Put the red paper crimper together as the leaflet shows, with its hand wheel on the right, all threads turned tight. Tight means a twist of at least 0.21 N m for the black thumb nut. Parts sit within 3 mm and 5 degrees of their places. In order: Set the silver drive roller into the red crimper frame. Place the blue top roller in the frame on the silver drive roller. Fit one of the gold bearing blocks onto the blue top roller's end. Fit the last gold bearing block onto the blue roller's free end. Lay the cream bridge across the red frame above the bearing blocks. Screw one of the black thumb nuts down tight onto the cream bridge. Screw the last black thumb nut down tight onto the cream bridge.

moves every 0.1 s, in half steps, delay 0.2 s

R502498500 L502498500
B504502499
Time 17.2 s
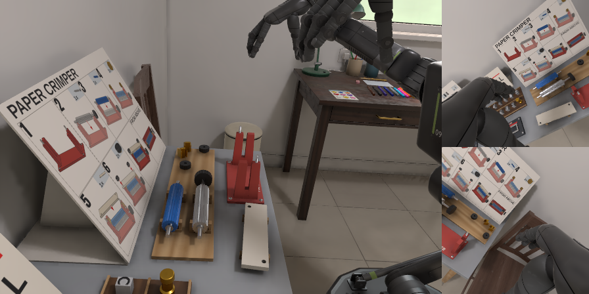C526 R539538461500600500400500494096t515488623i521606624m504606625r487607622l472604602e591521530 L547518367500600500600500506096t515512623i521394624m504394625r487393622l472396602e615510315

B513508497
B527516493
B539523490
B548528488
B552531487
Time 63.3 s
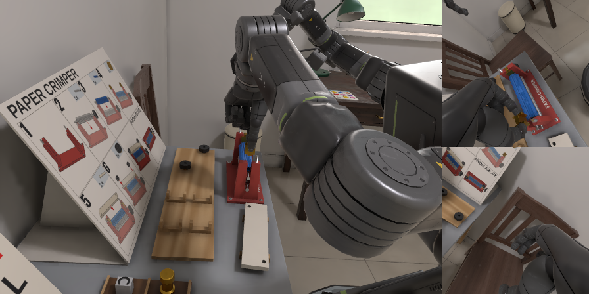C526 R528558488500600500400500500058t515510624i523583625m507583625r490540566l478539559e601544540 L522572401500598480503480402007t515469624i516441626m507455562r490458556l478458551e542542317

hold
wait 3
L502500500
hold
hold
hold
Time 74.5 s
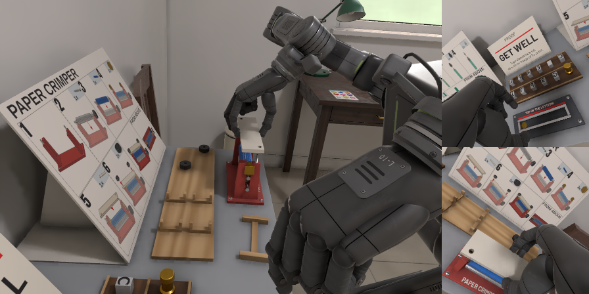C526 R523572416501600500400501500038t515520624i524574625m506574625r490543556l478542551e549525496 L528558304500600500598500521026t515481624i515425625m506456574r490460566l479461559e607548267

hold
hold
R502498502498500502500
R500502502496502502500
R500506504
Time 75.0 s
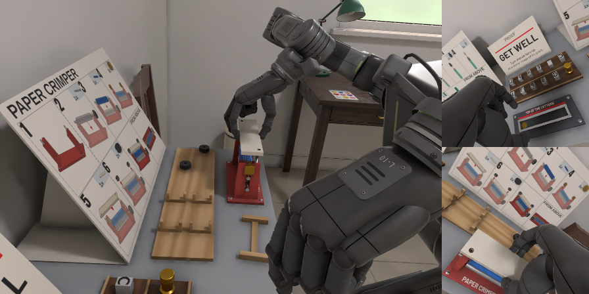C526 R523573416501600500400501500039t515520624i524574625m506574625r490543556l478542551e549526496 L528558304500600500598500521026t515481624i515425625m506456574r490460566l479461559e607548267

R502510504
R502510502
R502510502
R502510502
R502510502
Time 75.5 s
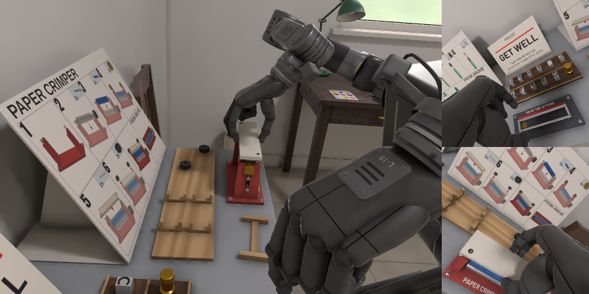C526 R523575416500600498400500501039t515520624i524574626m506574625r490543556l478542551e548528497 L528558304500600500598500521026t515481624i515425625m506456574r490460566l479461559e607548267

R502510502
R502510502
R502510502
hold
hold
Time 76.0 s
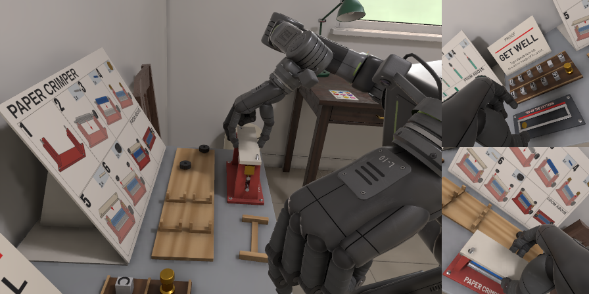C526 R523578416500600498400500501039t515520624i524574626m506574625r490543556l478542551e548529497 L528558304500600500598500521026t515481624i515425625m506456574r490460566l479461559e607548267

Rt501521496i499490498m500491498 L492504544498504500500
R502500502t500509498i499495499m500496499 L482512588498506500500
Rt500499500i500501500m499500500 L476516618500510500500e414484518
R502496504m500501500 L476516618500508500500e410484524
R504474508t500499500i500502500m500502500 L476514616500508500500e406484530
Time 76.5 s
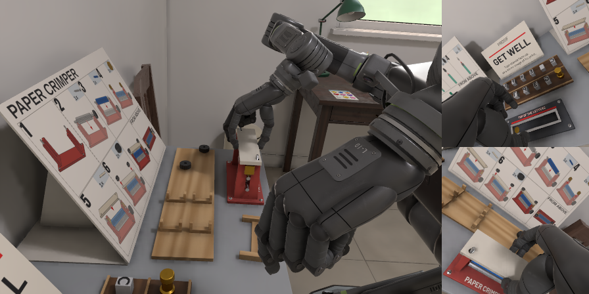C526 R523579416500600498400500501040t515519624i524574625m507574625r490543556l478542551e548530497 L526560314500600500598500518026t515481624i515425625m506456574r490460566l479461559e601548268

R504450520t500499500i500502500m500502500 L476516618500508500500e400486538
R504446552t500496500i500504500m500504500 L476514616500510500500e402484546
R506460586t500492500i500508500m500508500r500498504l500498504 L478516618500510500500
R508472608m500506500l500499503e566510598 L476516618500510500500
R508476612i500504500r500498507l501498506e576514596 L476516618500508500500
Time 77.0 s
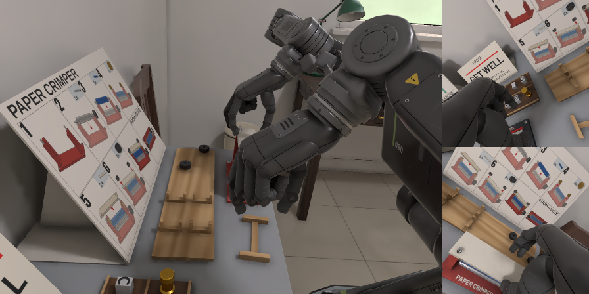C526 R523571422500600499400500501047t515516624i524578626m506578625r490543556l478542551e551527500 L520564342500600500599500511026t515481624i515425625m506456574r490460566l479461559e579544276

R508476612l501500503e582520592 L476516618502508500500
R510478612502500500500l500500503e586526586 L476518616502508502500
R508476610r500500502l500500502e588526574 L476516616500510502500
R508476608r500500502 L476516614500510502500
R508476610r500500502 L476516616500510500500
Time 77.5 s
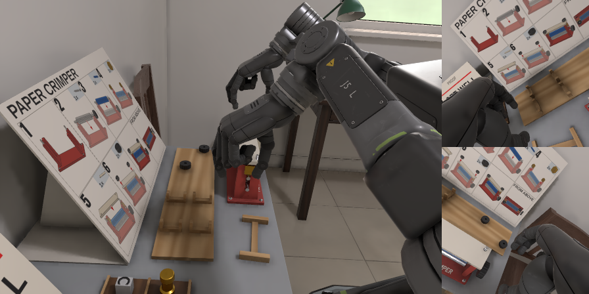C526 R525566449500600499400500501058t515510624i524583626m506583625r490541563l478540557e569531523 L514569370500600500600500504026t515481624i515425625m506456574r490460566l479461559e556541294

R508476610502498500500r500500502l500500501 L476516614502508500500
R508476608 L478516614502508500500
R508478602 L478518612500508502500e460498598
R508480590l501499501 L476516612500510502500e466498604
R506482572 L476516612500508502500e474500600
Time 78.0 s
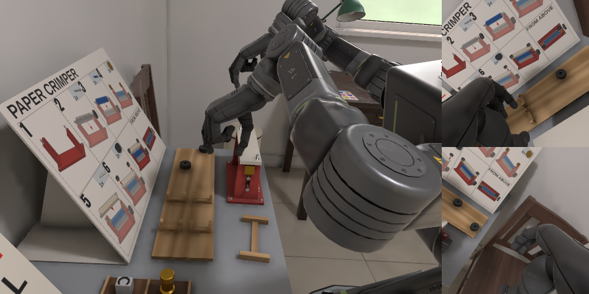C526 R527561475500600499400500500058t515510624i524583626m506583625r490540566l478540559e591539537 L509573398501600500600499496026t515481624i515425625m506456574r490460566l479461559e542541317

R504488542 L476516612502508500500e480504602
R502494516 L476516612502508500500e486504604
L476516610502510502500e492506604
L476518612502510502500e498506608
L478522606500510502500e508488600
